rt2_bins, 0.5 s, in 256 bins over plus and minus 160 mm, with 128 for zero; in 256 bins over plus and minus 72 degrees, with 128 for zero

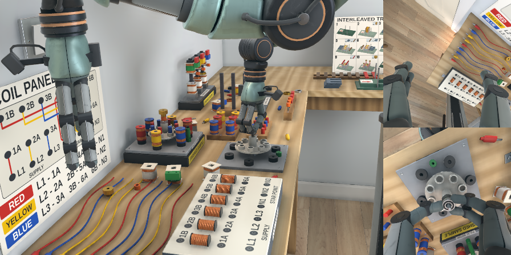R 158 -333 874, 7 6 -100, 76 64 10, 9, tips 0 -13 128, 12 14 130, -12 11 129. L 599 128 1081, 0 0 -100, 0 -100 0, 126, tips 0 75 145, 12 -74 147, -12 -74 147. Base. Camera 573 731 1288, -21 -92 -32, -97 24 -5

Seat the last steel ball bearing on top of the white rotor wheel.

0 127 127 129 121 137 128 255 128 132 124 128 125 126 128 125 126 128 128 128 128 128 128 0 128 128 128 128 128 128 128 128 128 128 128 128
